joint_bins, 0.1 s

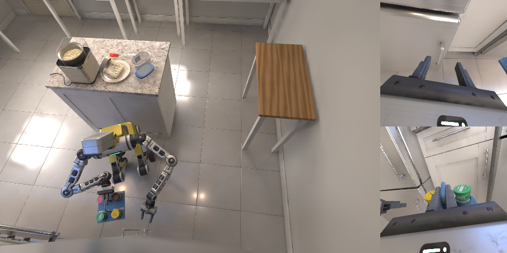R joints 63 42 -96 141 -31 -107 -91, 432 -146 655, 99 -13 0, -13 -99 0, 12. L joints 78 42 -89 91 -117 35 24, 610 105 546, 62 -46 -64, -59 -81 0, 60. Torso joints 16. Base. Camera 787 459 2204, -45 10 -89, 28 96 -4

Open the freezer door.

128 128 128 128 128 128 128 0 126 118 124 111 136 120 118 140 128 128 128 128
